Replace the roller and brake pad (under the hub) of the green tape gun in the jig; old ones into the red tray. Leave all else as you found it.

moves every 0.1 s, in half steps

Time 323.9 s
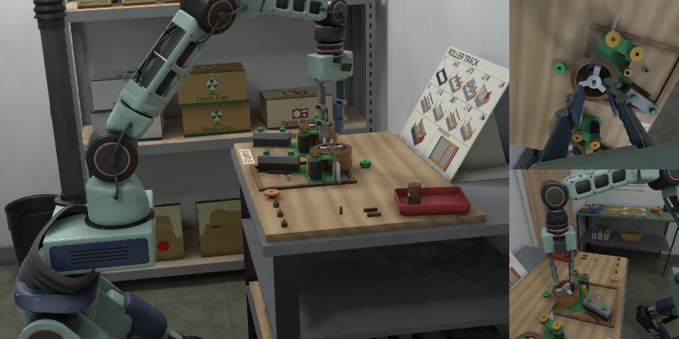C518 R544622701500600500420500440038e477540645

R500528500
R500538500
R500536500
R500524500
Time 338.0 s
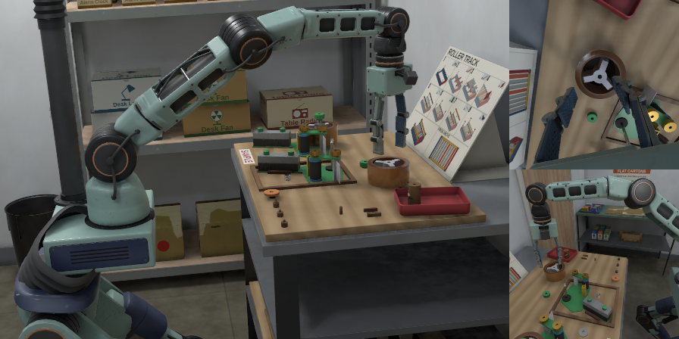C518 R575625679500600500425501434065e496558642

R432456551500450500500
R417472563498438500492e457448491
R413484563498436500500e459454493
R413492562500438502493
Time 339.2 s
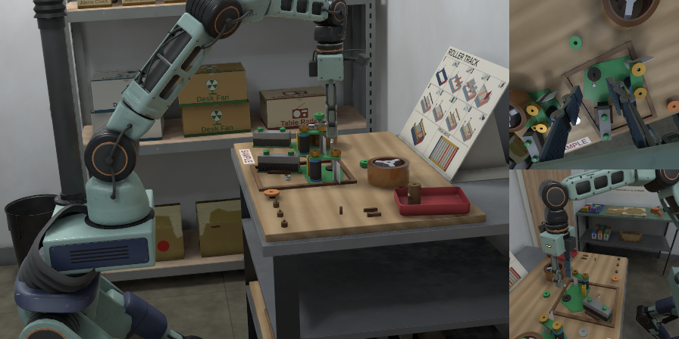C518 R544622701500600500493500400047e481542641

R500516500
R500536500
R500556500
R500566500
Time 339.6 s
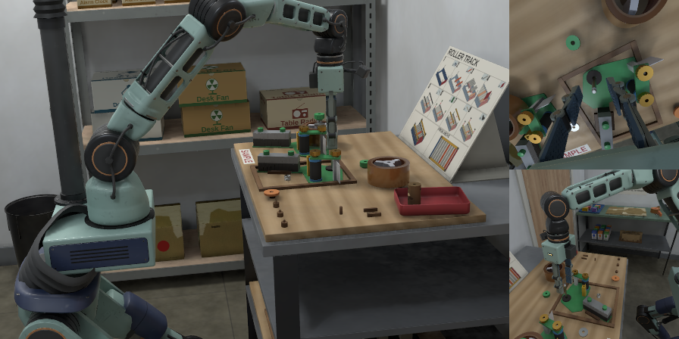C518 R544631701500600500493500400047e482543641

R500570500
R500566500
R500550500
R500532500
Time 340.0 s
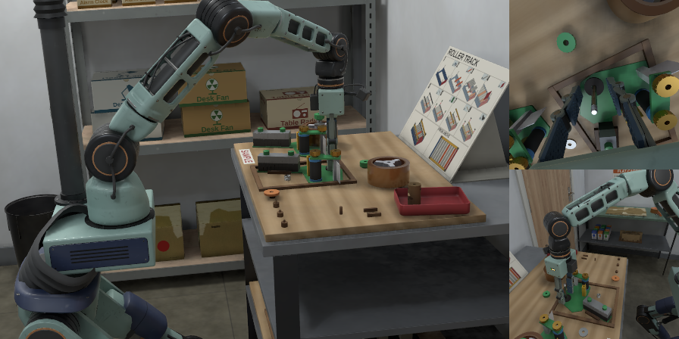C518 R544644701500600500493500400047e485546642

R500514500
hold
R500502500500500500497
R500502500500500500490
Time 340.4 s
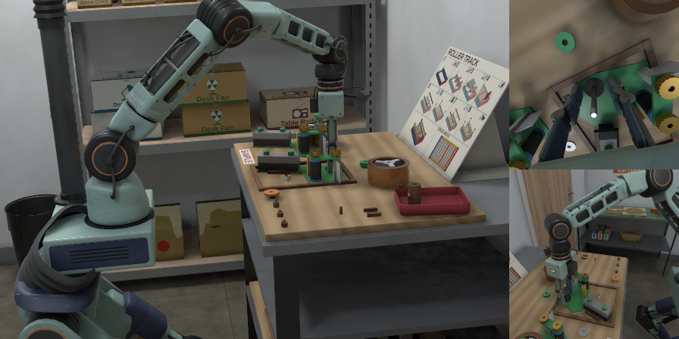C518 R544644701500600500493500400043e486547642

R500504500500500500490
R500504500500500500490
hold
hold
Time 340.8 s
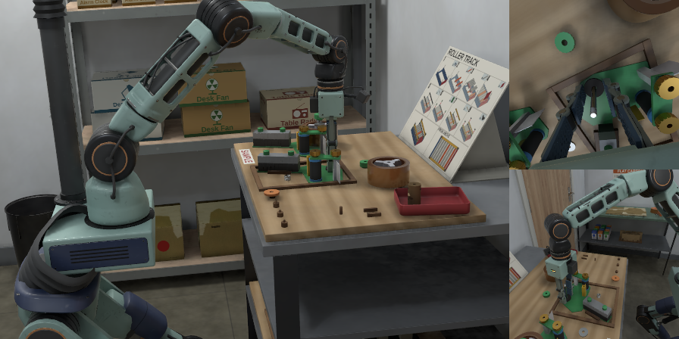C518 R544644701500600500493500400034e486546642

hold
R500502502500500500494
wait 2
R500488500
R500472500
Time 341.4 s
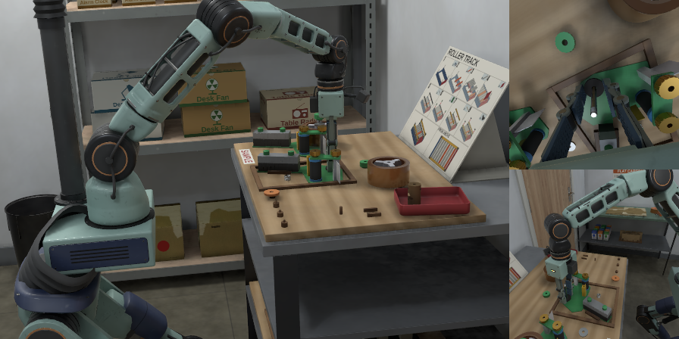C518 R544644701500600500493500400034e485546642

R500454500
R500446500
R500442500
R500442500
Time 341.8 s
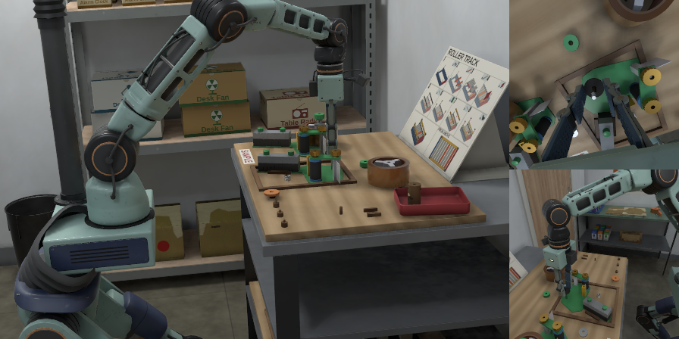C518 R544633701500600500493500400034e482544641

R500442500
R503446496
R521458471500502500500
R539476443500504498500
